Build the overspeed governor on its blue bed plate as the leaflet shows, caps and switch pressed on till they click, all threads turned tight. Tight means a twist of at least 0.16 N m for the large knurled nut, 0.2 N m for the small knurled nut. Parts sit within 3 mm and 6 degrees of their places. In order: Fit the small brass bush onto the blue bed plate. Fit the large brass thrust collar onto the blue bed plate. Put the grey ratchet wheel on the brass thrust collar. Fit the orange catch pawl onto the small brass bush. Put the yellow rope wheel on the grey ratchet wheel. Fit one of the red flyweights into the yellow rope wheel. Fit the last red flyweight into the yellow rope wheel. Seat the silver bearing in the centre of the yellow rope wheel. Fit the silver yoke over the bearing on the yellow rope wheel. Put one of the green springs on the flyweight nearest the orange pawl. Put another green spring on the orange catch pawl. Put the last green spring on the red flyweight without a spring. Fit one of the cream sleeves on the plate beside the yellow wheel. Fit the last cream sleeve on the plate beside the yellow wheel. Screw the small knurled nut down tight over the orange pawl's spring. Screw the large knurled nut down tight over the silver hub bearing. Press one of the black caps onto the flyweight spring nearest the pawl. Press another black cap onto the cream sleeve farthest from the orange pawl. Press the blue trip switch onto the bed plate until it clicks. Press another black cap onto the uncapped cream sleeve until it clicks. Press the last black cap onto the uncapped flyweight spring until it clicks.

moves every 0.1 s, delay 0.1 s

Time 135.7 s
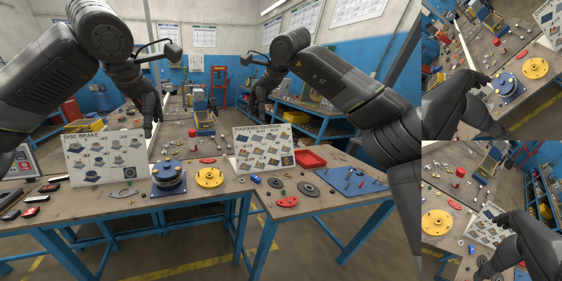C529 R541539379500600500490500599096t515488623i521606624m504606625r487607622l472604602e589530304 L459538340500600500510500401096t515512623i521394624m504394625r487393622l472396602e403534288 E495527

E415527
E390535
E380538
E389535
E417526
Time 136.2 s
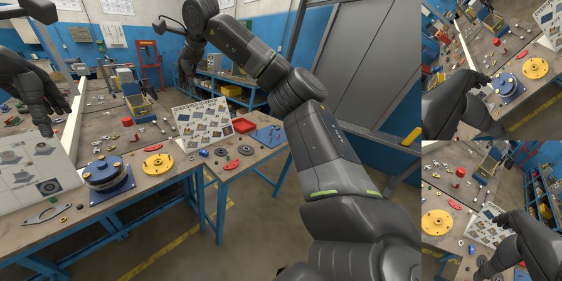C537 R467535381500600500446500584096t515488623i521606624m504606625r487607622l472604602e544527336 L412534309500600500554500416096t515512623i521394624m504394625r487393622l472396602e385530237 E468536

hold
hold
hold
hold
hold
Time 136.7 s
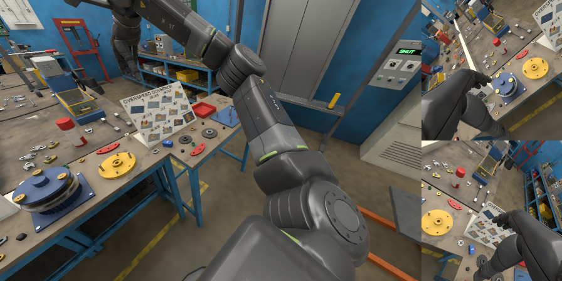C541 R433533370500600500428500570096t515488623i521606624m504606625r487607622l472604602e518525343 L396532288500600500572500430096t515512623i521394624m504394625r487393622l472396602e386528211 E455540

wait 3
R499500497499500501500
R495501494496499503500
R491502491494498506500
R488502487491498510500
R486503483488498513500e505510505
R483502478484498515500e506511505
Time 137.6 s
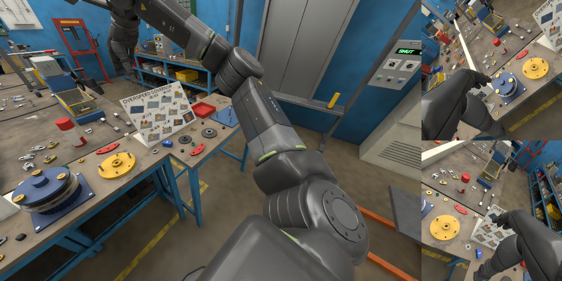C541 R430535367492599492427500568096t515488623i521606624m504606625r487607622l472604602e518527344 L395532288500600500572500430096t515512623i521394624m504394625r487393622l472396602e386528211 E455540

R482500474480498517500e506513506
R481496470476498519500e505517507
R483490468471499521500e508518507
R486484467467499522500e510520507
R490476467462500523500e513520507
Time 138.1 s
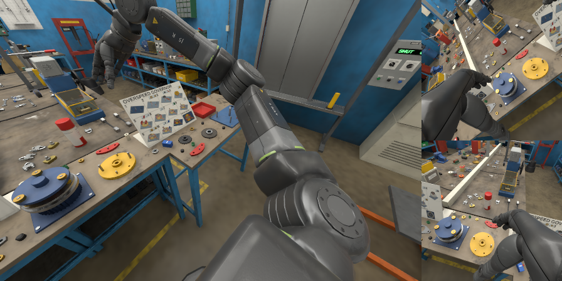C541 R419533352465583456424503565096t515488623i521606624m504606625r487607622l472604602e521534347 L395532288500600500572500430096t515512623i521394624m504394625r487393622l472396602e386528211 E455540

R495468469457500522500e512523507
R501461474453501521500e515525506
R508455482448501520500e517526505
R516452493444500519500e517526505
R523450505441499518500e518526504
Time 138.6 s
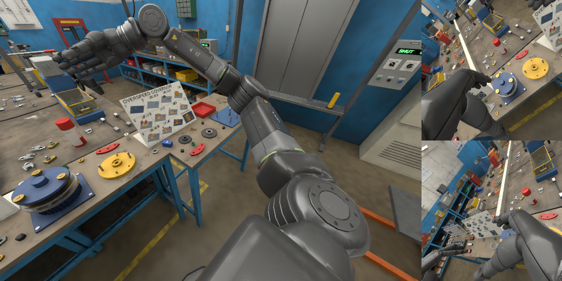C541 R417514337445514418421523557096t515488623i521606624m504606625r487607622l472604602e529545350 L395532288500600500572500430096t515512623i521394624m504394625r487393622l472396602e386528211 E455540

R529451518437498516500e522525503
R533460530435496514500e521525501
R537467541432495512500
R539478549432494511500
R538493555431493510500
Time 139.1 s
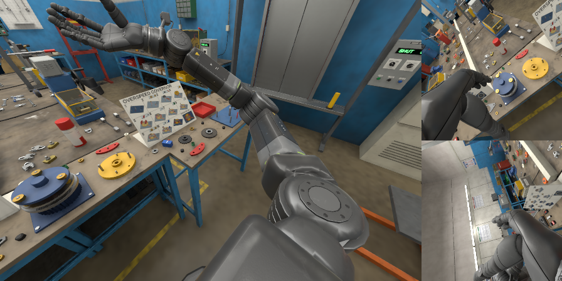C541 R431489350455422456411544513096t515488623i521606624m504606625r487607622l472604602e540557351 L395532288500600500572500430096t515512623i521394624m504394625r487393622l472396602e386528211 E455540

R535508557431492509500
R532522554432491508500
R529537549432491507500
R524548539434492506500e524512493
R521558528435493504500e524512492
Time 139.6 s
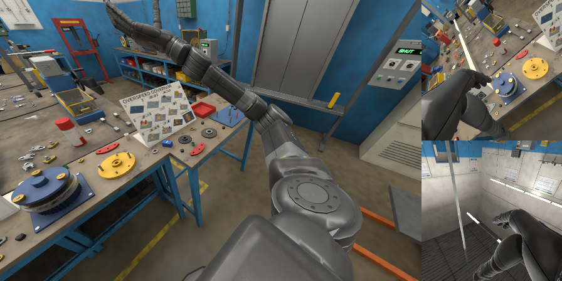C541 R448495382465424555409513460096t515488623i521606624m504606625r487607622l472604602e553566349 L395532288500600500572500430096t515512623i521394624m504394625r487393622l472396602e385528211 E455540

R518565515437494503500
R517568503440496501500
R517569491442498499500e523504491
R517568480445499497500e521502491
R517565471449501495500e518501492
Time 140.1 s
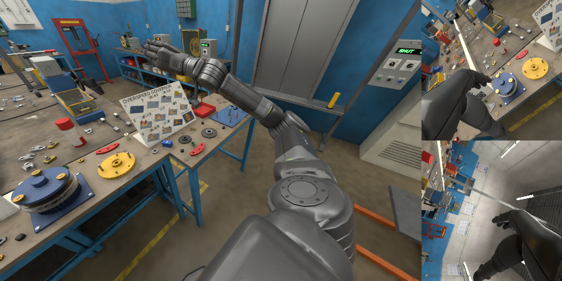C541 R458532391459512591413465466096t515488623i521606624m504606625r487607622l472604602e566570345 L395532288500600500572500430096t515512623i521394624m504394625r487393622l472396602e385528211 E455540

R519559465452502493500e518498492
R521553460456503491500e517498492
R523548456460504490500e516496492
R524542455464505488500e512496494
R523535457469505488500e510497495
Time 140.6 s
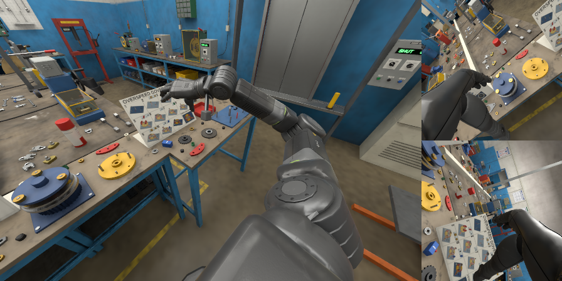C541 R469565372469579553407463501096t515488623i521606624m504606625r487607622l472604602e575570341 L395532288500600500572500430096t515512623i521394624m504394625r487393622l472396602e385528211 E455540

R523528459472504488500e509496495
R522522463477504489500e509496495
R520517467481503489500e505496497
R517514472484503490500e504498498
R514510478488502492500e503498498
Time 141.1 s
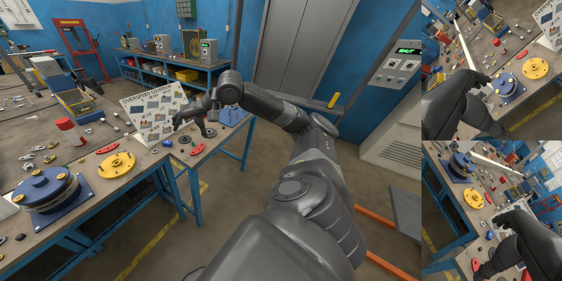C541 R481580352490599514403487520096t515488623i521606624m504606625r487607622l472604602e580567338 L395532288500600500572500430096t515512623i521394624m504394625r487393622l472396602e385528212 E455540

R510506484492502494500
R506503489495501496500
R503501494
hold
hold
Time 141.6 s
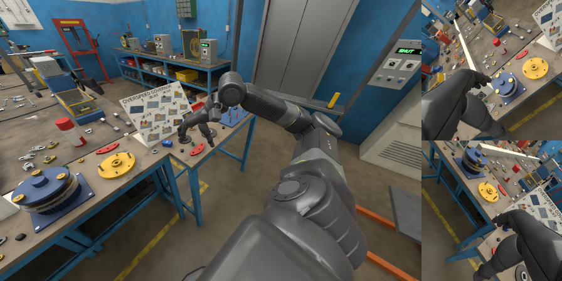C541 R487584344500600500403500524096t515488623i521606624m504606625r487607622l472604602e582566337 L395532288500600500572500430096t515512623i521394624m504394625r487393622l472396602e385528212 E455540

hold
hold
R499498498
R499497497
hold
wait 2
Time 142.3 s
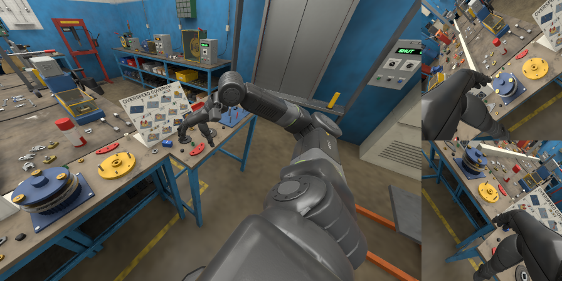C541 R487583344500600500403500524096t515488623i521606624m504606625r487607622l472604602e581566337 L395532288500600500572500430096t515512623i521394624m504394625r487393622l472396602e385528212 E455540

E504501
E523503
E554506
E589510
E617513
E628514
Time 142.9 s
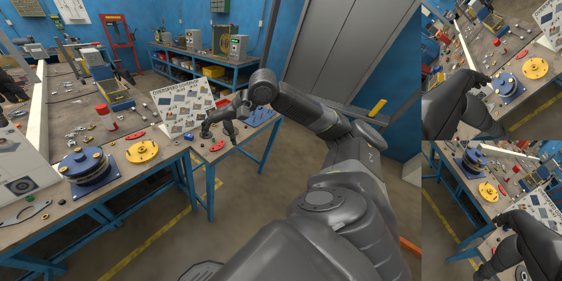C543 R514583344500600500411500545096t515488623i521606624m504606625r487607622l472604602e605566316 L412531311500600500554500416096t515512623i521394624m504394625r487393622l472396602e385527239 E468542

E621513
E597511
E561507
hold
hold
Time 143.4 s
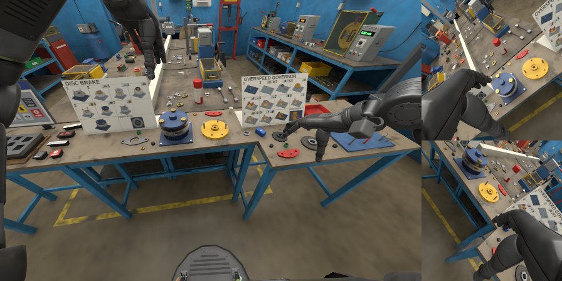C546 R571581323500600500446500584096t515488623i521606624m504606625r487607622l472604602e636564253 L467530345500600500504500400096t515512623i521394624m504394625r487393622l472396602e407526297 E499545

hold
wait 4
Li499500500m500507500r500502500
Li497500500m500533494r500520501l501508504
Li495500500m501555473r501551487l503537506
Li495500500m502550457r502562457l507561486
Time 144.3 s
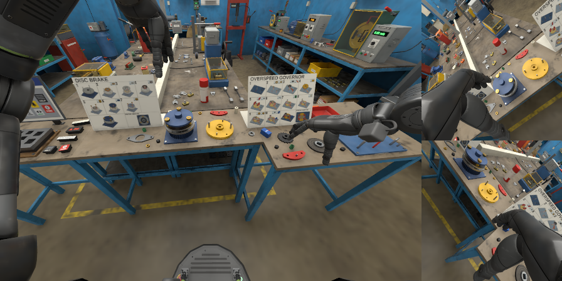C546 R574581321500600500448500585096t515488623i521606624m504606625r487607622l472604602e636564250 L469530346500600500502500400096t515512623i520394624m504406625r487399622l472397603e408526299 E500545

Lm502527461r502541448l506553460
Lr502514463l505526456
Lm500503492r501501487l500503474
Lm500501495l500500492
Lm500500496r500500498
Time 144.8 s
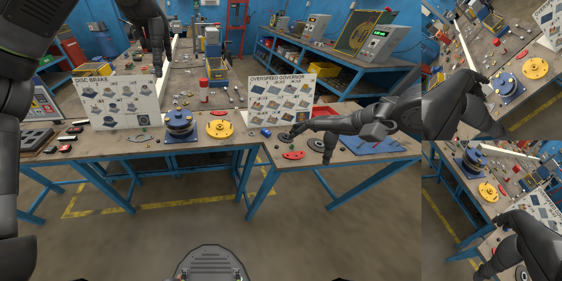C546 R574581321500600500448500585096t515488623i521606624m504606625r487607622l472604602e636564250 L469530346500600500502500400072t515512623i515395624m506456578r490460570l479461565e408526299 E500545

L498500499t500498501i500506502r500500496l500500496
L491509504500501500500t500493502i500513502e490504496
L481521509500502500500t500488501i500516498e480513494
L471537514500503500500t500487501i500512496e471526492
L468549517500504499500i500509489e469534491
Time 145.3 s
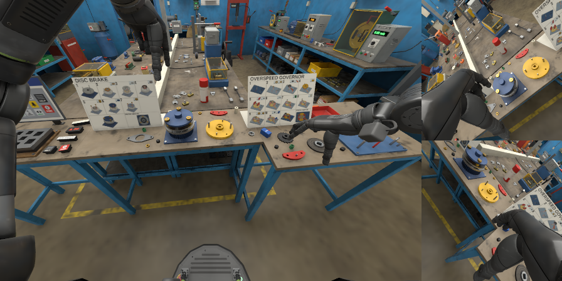C546 R573581321500600500448500585096t515488623i521606624m504606625r487607622l472604602e636564250 L466534348499600500501500400059t515506624i515408625m506456574r490460566l478461560e404528298 E500545

L466557518500505499500i501511485
L467557518500506500500t500499497i501510487
L468557518500507500500t500495492i501510493
L468556517500508500500t500490485i500502498
L467557517501508500500t500489484i500504500
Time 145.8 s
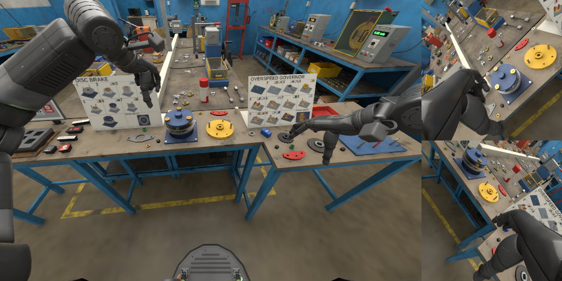C546 R574581321500600500448500585096t515488623i521606624m504606625r487607622l472604602e637564249 L451561357500600499491499400039t516495623i516425608m506456574r490460566l478461560e390547291 E500545

L467557517501508500500t501490489e480528479
Re500501501 L468557518501507499500t501492496i500501500e485523481
L468556518500507499500t500499500i501503499m500500499
L468558518500507500500t500501500i500501500m501500500
L468556518501508500500t500497499m500500501
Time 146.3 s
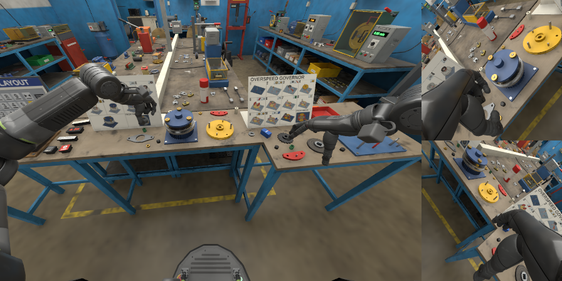C546 R574582321500600500448500585096t515488623i521606624m504606625r487607622l472604602e637565250 L434591366500600499477500403022t516480607i517429607m506456574r490460566l478461560e381561282 E500545

L468557518501507500500t500498499i500501500m500500501
L468558518501506500500t501495498i501504498m500500498r500499498l501500498
L469558517500506500500t501499500i500499500m500500499r500499500l501500500
L472555516500505500500t501498500r500500501
L478548512501504500500m500500501l500500501e509516505
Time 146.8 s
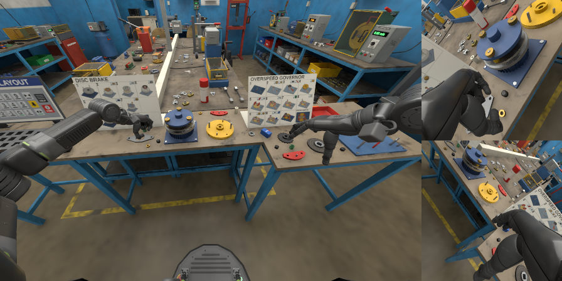C546 R574581321500600500448500585096t515488623i521606624m504606625r487607622l472604602e637565250 L418621375500600500466500406018t517477606i517432606m506456573r490459565l479461559e382572280 E500545

L486539508501503500500
L493523503
hold
hold
hold
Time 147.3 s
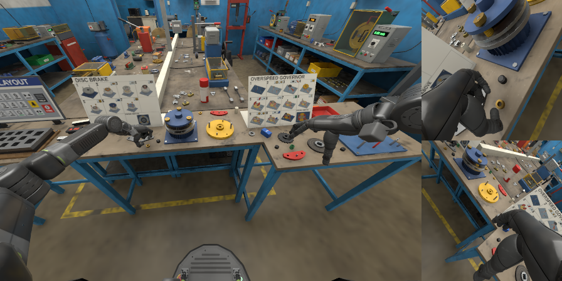C546 R574581321500600500448500585096t515488623i521606624m504606625r487607622l472604602e637565250 L411637378500600500461500408018t517476606i517429608m506456574r490460566l479461560e385578282 E500545

L500499499
hold
hold
L500498499
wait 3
L500506499
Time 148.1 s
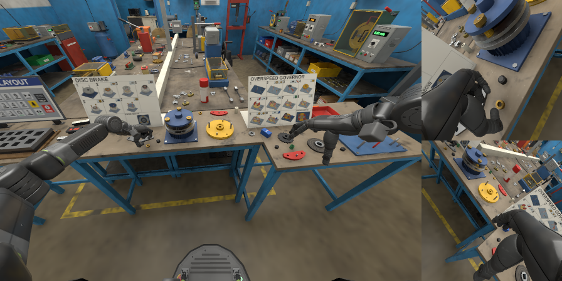C546 R574581321500600500448500585096t515488623i521606624m504606625r487607622l472604602e637565250 L411637378500600500462500408018t517476606i517429608m506456574r490460566l479461560e385578282 E500545

L499513499
L499517498
L500515499
L500512499
L500509499t500497500i500503500
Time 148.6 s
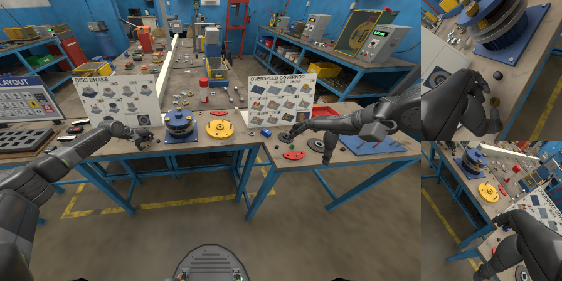C546 R574581321500600500448500585096t515488623i521606624m504606625r487607622l472604602e637565250 L411644378500600500461500408018t517476606i517429608m506456574r490460566l479461560e387580282 E500545

L500506499t500495500i500505500
L500503499
Li500505500
Li500505500
Lt500499500
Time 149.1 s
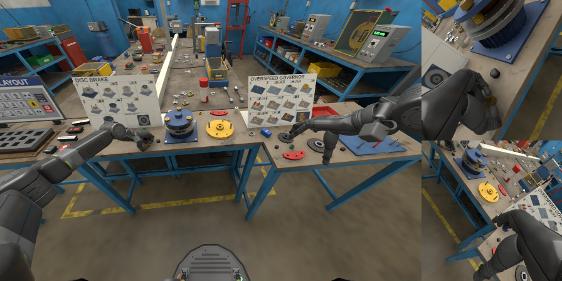C546 R574581321500600500448500585096t515488623i521606624m504606625r487607622l472604602e637565250 L411646378500600500462500408011t517471606i518435607m506457574r490460566l479461560e387582282 E500545

Lt500498500i500505500
Lt500497500i500505500
Lt500496500i500502500
Lt500499499i500501499r500500499
Lt501496497i501504497m500500497r500500497l500500498
Lt501494496i501507496l501500497
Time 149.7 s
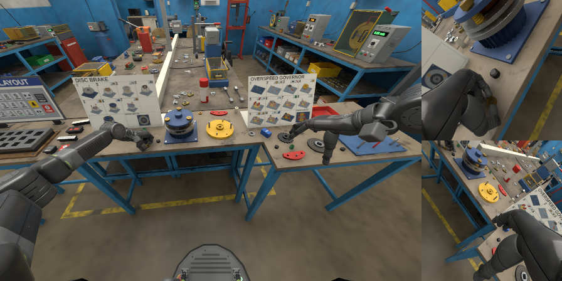C546 R574581321500600500448500585096t515488623i521606624m504606625r487607622l472604602e636565250 L411646378500600500462500408007t517469607i518439608m506456574r490460566l479461560e387582282 E500545

L500497500m500500497r500500497
L500492500t500493497i501508497m500500497r500500497l501499497
L500485498m500500497r500500497
L501479494m500500497r500500497l500500498
L502475487500501500500m500500497r500500497l500500498
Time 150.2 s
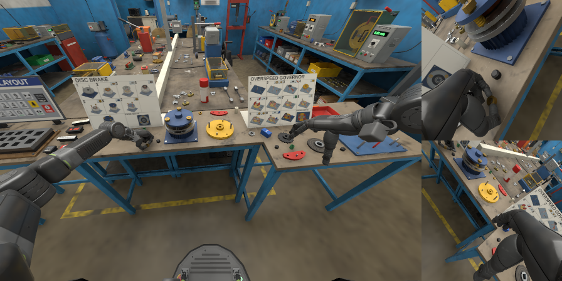C546 R574581321500600500448500585096t515488623i521606624m504606625r487607622l472604602e637565250 L411644378500600500461500408006t518468606i518439608m507456569r491460561l479460555e387581281 E500545

L503473481
L504470475500501500500m500500497r499499498l500499498
L505466470500502500500e479481479
L506470469
L506482471500502499500m500499498r500499498l500499499
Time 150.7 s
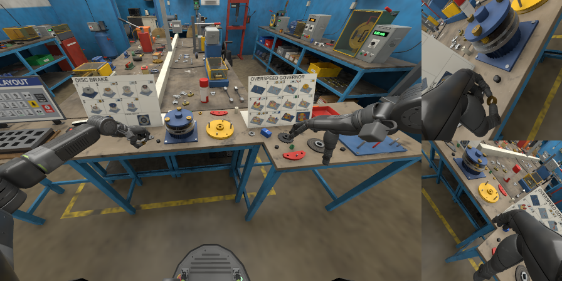C546 R574581321500600500448500585096t515488623i521606624m504606625r487607622l472604602e637565250 L413630368500600500460500408006t518468606i518439608m507456565r490459558l479460553e378574273 E500545

L505493479
L502498490
L500499498499500500500r500498499l500499499
hold
hold
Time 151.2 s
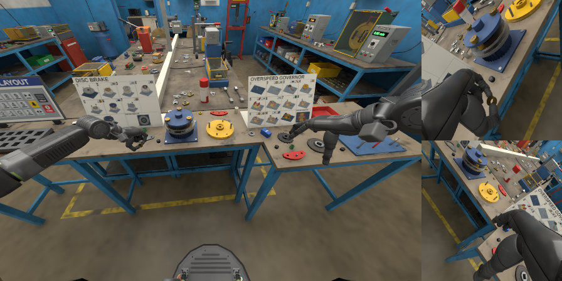C546 R574581321500600500448500585096t515488623i521606624m504606625r487607622l472604602e637565250 L415625360500600500458500409006t518468606i518439608m507455563r490458556l478458551e374571267 E500545

hold
B500498501
B501494502
B501489503
B502484505
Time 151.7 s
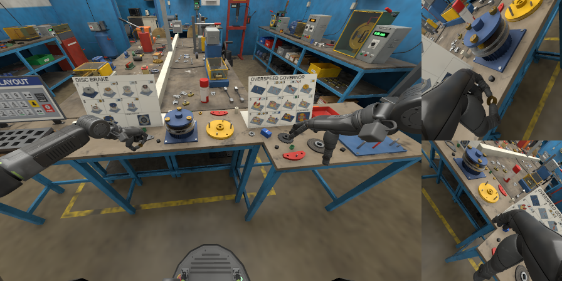C546 R574581321500600500448500585096t515488623i521606624m504606625r487607622l472604602e637565250 L415626360500600500458500409006t518468606i518439608m507455563r490457556l478458551e375571267 E500545

B502479506
B503474508
B503470509
B504466510
B504462511
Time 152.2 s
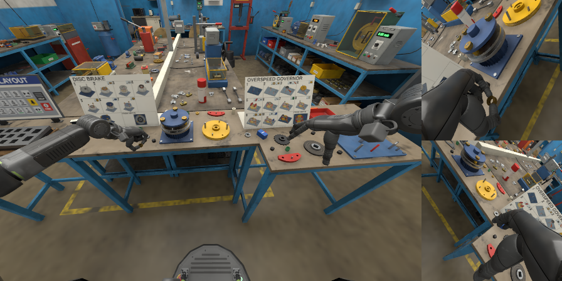C546 R574581321500600500448500585096t515488623i521606624m504606625r487607622l472604602e637565250 L415625360500600500458500409006t518468606i518439608m507455563r490457556l478458551e374571267 E500545

B505459513
B505455514
B506451515
B506447516
B507443518
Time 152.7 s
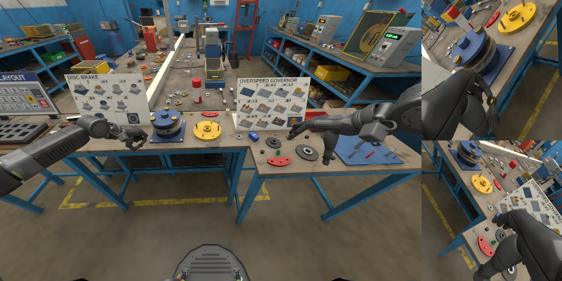C546 R574581321500600500448500585096t515488623i521606624m504606625r487607622l472604602e637565250 L415626360500600500458500409006t518468606i518439608m507455563r490457556l478458551e374571267 E500545

B507441518
B507439519
B507436519
B508434520
B508433520
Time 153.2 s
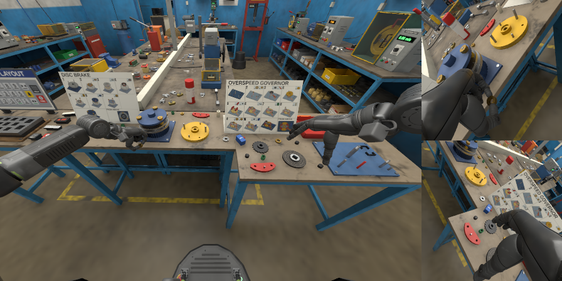C546 R574581321500600500448500585096t515488623i521606624m504606625r487607622l472604602e637565250 L415626360500600500458500409006t518468606i518439608m507455563r490457556l478458551e374571267 E500545

Li502509495 B508431522
B508430522
B509428522
B509428522
B509427522
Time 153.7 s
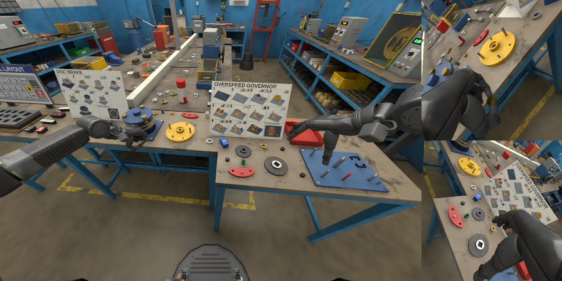C546 R574581321500600500448500585096t515488623i521606624m504606625r487607622l472604602e637565250 L415625360500600500458500409006t518468606i518439608m507455563r490457556l478458551e374571267 E500545

B509429522
B509429522
B508428522
B508430521
B508431521
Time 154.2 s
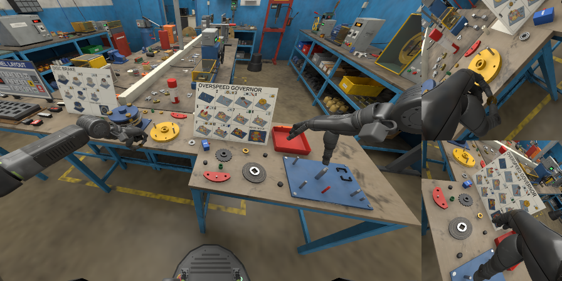C546 R574581321500600500448500585096t515488623i521606624m504606625r487607622l472604602e637565250 L415625360500600500458500409006t518468606i518439608m507455563r490457556l478458551e374571267 E500545

B508433520
B508435520
B508438519
B507440519
B506442518
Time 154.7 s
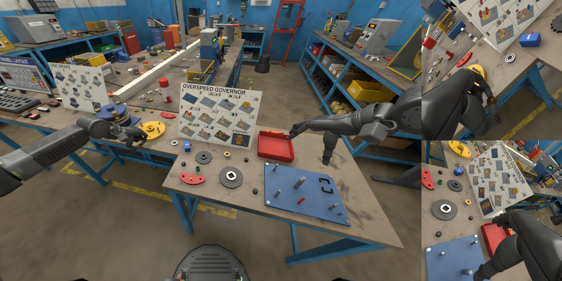C546 R573581321500600500448500585096t515488623i521606624m504606625r487607622l472604602e636565250 L415625360500600500458500409006t518468606i518439608m507455563r490457556l478458551e373571267 E500545

B506445517
B506449515
B506451514
B505456514
B505459513
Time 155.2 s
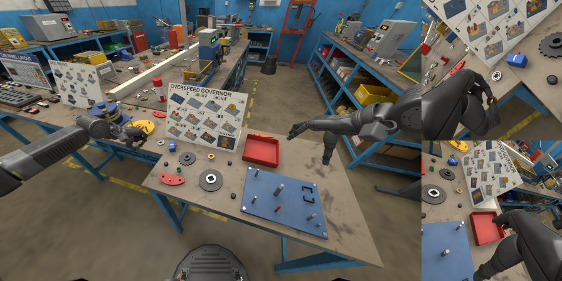C546 R573581321500600500448500585096t515488623i521606624m504606625r487607622l472604602e636565250 L415625360500600500458500409006t518468606i518439608m507455563r490457556l478458551e373571267 E500545

B504464511
B503467510
B503472509
B503476507
B502481505
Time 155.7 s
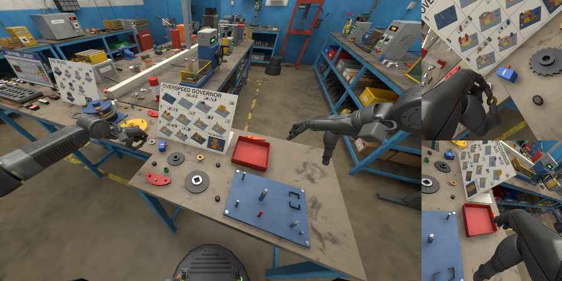C546 R573581321500600500448500585096t515488623i521606624m504606625r487607622l472604602e636565250 L415625360500600500458500409006t518468606i518439608m507455563r490457556l478458551e373571267 E500545

Lt499494497 B501485504
B501490503
hold
hold
hold
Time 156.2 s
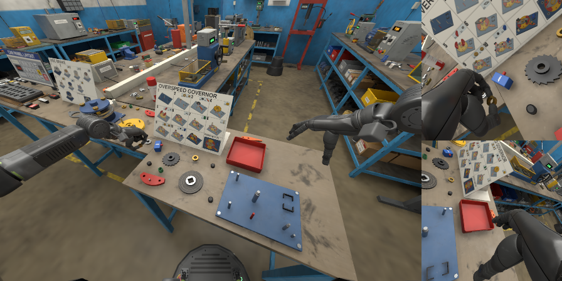C546 R573582321500600500448500585096t515488623i521606624m504606625r487607622l472604602e636565250 L414625360500600500458500409006t517468606i518439608m507455563r490457556l478458551e373571267 E500545

hold
hold
hold
hold
Ri499500500m500491500r500498500
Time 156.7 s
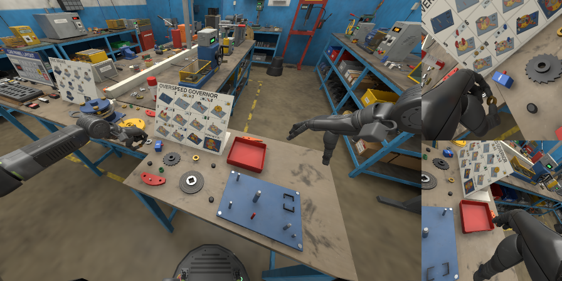C546 R574581321500600500448500585096t515488623i521606624m504606625r487607622l472604602e637565250 L415625360500600500458500409006t517468606i518439608m507455563r490457556l478458551e374571267 E500545

Ri497500500m500470494r500475500l501490505
Ri495500500m501447474r501445484l504460505
Ri495500500m502450454r502441459l507438483
Rm502471458r502463446l506449456
Rr501488463l503477457
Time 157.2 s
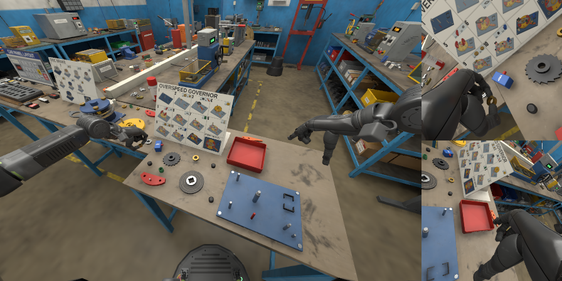C546 R574581321500600500448500585075t515488623i516605624m505552599r488552604l476562606e637565250 L415625360500600500458500409006t517468606i518439608m507455563r490457556l478458551e374571267 E500545

Rm500499492r501499485l500498474
Rr500501497l500500494
Rm500500499r500500498l501500498
Rl501500498 L501499498
L513494492500502500500
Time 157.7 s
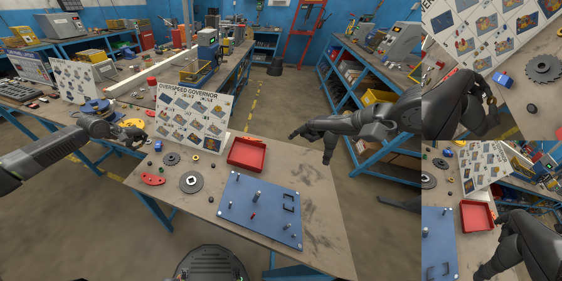C546 R574581321500600500448500585072t515488623i515605624m506544575r490540567l479538562e637565250 L415625360500600500458500409006t517468606i518439608m507455563r490457556l478458551e374571267 E500545

L527490484500504500500
L544490476500507500500
L554495469500510500500
L561499466500512500500
L561500466500513500500t501494497
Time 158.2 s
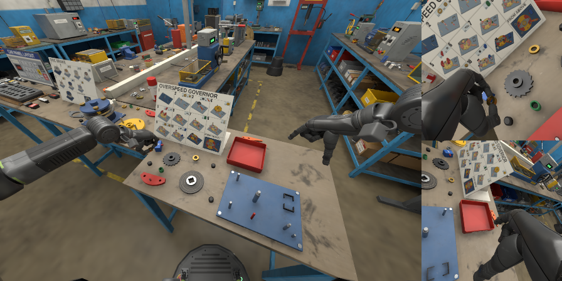C546 R574581321500600500448500585072t515488623i515605624m506544575r490540566l479539560e637565250 L434623350500600500448500414006t517468606i518439608m507455563r490457556l478458551e374571267 E500545

L561499466500514500500e511506516
L560499466499515500500
L561499466499516500500
L561500465499517500500
L561500465500517499500
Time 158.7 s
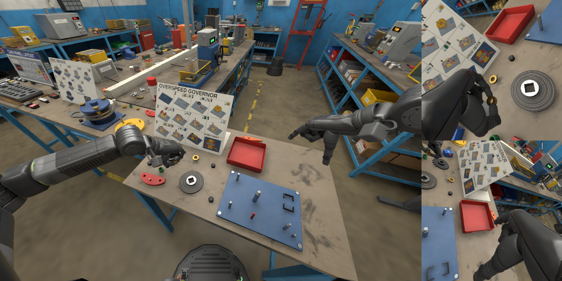C546 R574581321500600500448500585072t515488623i515605624m506544575r490540566l479539560e636565250 L465623333499600500428499430006t518468606i518439608m507455563r490457556l478458551e379575275 E500545

L561500466500517499500
L560500466500518500500e535511531
L560500466500518500500e540509532
L560499466500518499500
L560499466500518499500
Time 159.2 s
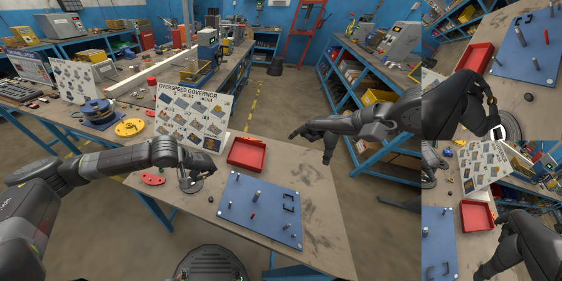C546 R574581321500600500448500585072t515488623i515605624m506544575r490540566l479539560e636565250 L496623317499600500411500455006t518468606i518439608m507455563r490457556l478458551e395581290 E500545

L560499466500517500500
L560500465500517500500
L560499466500516499500
L559499466500515499500
L559499466500514499500
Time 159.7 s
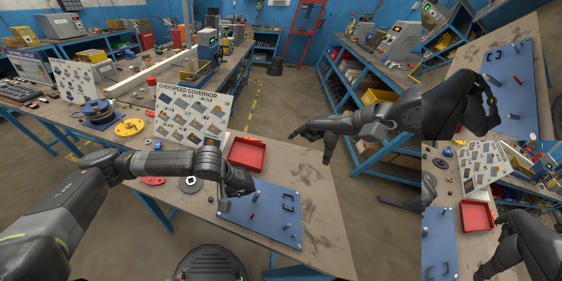C546 R573581321500600500448500585072t515488623i515605624m506544575r490540566l479539560e636565250 L527623300500600500401500484006t518468606i518439608m507455563r490457556l478458551e423586303 E500545

L559500465500513500500e566499505
L559500466500512499500
L556502468500511499500
L545509474500508499500
L532515481500506499500
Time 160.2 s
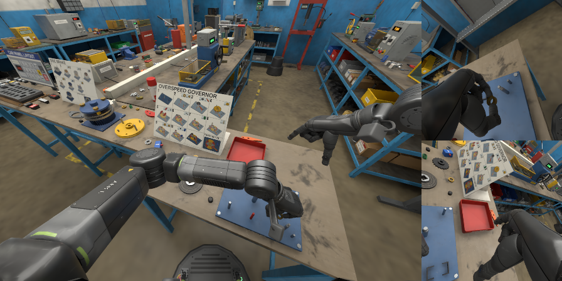C546 R573582321500600500448500585072t515488623i515605624m506544575r490540566l479539560e636565250 L557625284499600500400499506006t518468606i518439608m507455563r490457556l478458551e455587305 E500545

L515512490
L504505497
hold
hold
hold
